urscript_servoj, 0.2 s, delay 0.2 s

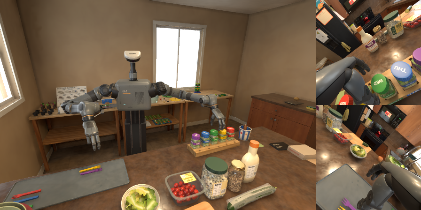R joints 17 68 -20 133 53 -70 34, 520 -217 204, 1 1 -100, 94 35 1, 70, tips 17 3 124, 27 90 125, 6 90 125, -13 40 67. L joints -49 54 48 117 69 -61 7, 318 630 172, 0 -1 -100, -95 -32 0, 72, tips 17 -2 124, 28 -91 125, 6 -91 125, -13 -40 66. Torso joints 781. Base. Camera 1322 38 701, -94 12 -32, 13 99 1
servoj([0.2995, 1.1907, -0.3472, 2.3192, 0.9315, -1.2203, 0.5941]) # right
rq_move(69) # right
set_thumb([0.017, 0.003, 0.124]) # right
set_index([0.027, 0.090, 0.125]) # right
set_middle([0.006, 0.090, 0.125]) # right
set_ring([-0.013, 0.040, 0.067]) # right
servoj([-0.8469, 0.9467, 0.8383, 2.0465, 1.1998, -1.0650, 0.1178]) # left
rq_move(63) # left
set_thumb([0.017, -0.002, 0.124]) # left
set_index([0.028, -0.091, 0.125]) # left
set_middle([0.006, -0.091, 0.125]) # left
set_ring([-0.013, -0.040, 0.066]) # left
set_torso([0.781])
set_base([0.000, 0.000, 0.0000])

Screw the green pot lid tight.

servoj([0.2984, 1.1906, -0.3477, 2.3200, 0.9296, -1.2192, 0.5947]) # right
rq_move(68) # right
set_index([0.028, 0.089, 0.125]) # right
set_middle([0.006, 0.091, 0.125]) # right
servoj([-0.7969, 0.8649, 0.6682, 2.1305, 0.8100, -1.0765, 0.5536]) # left
set_index([0.027, -0.090, 0.125]) # left
set_middle([0.006, -0.092, 0.125]) # left
set_ring([-0.013, -0.040, 0.067]) # left
set_base([0.000, 0.000, -0.0003])
